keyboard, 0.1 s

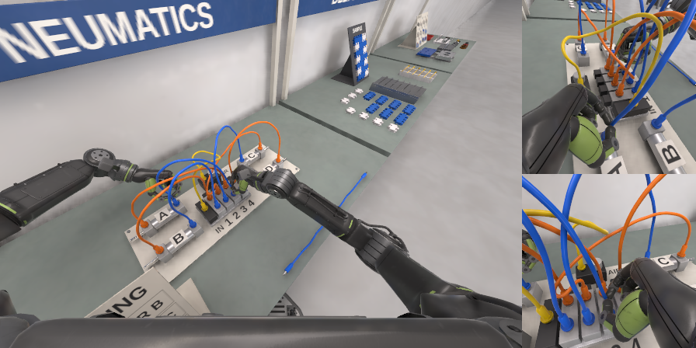R -103 499 357, -63 77 -8, -22 -8 97, 0, tips 18 36 107, 19 50 109, 6 45 62, -10 44 55, -22 42 50. L -287 498 310, 45 74 -50, -71 -4 -71, 0, tips 18 -35 108, 19 -50 109, 7 -46 61, -11 -44 55, -23 -43 50. Base. Head 0 50. Camera 1442, 0 77 64, 100 0 0

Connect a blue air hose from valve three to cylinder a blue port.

R> d4 r3 w1 thumb -1 -10 5 index -2 12 5 middle 0 -1 2 ring 0 -1 3 little 0 0 3 L> a3 r3 w3 thumb -1 7 3 index -1 -10 3 middle 0 1 5 ring 0 1 4 little 0 1 3
